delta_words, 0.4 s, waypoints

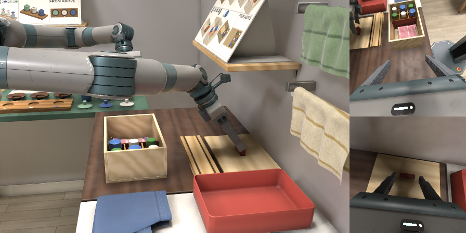R 201 475 1041, 57 82 8, 15 0 -99, 80. L -179 389 1291, 12 79 -60, -98 0 -19, 124. Base. Camera 532, 0 35 94, 100 0 0

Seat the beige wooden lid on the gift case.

R right 17 down 27 away 4 tipaway 0 close 5 L right 0 B500500500
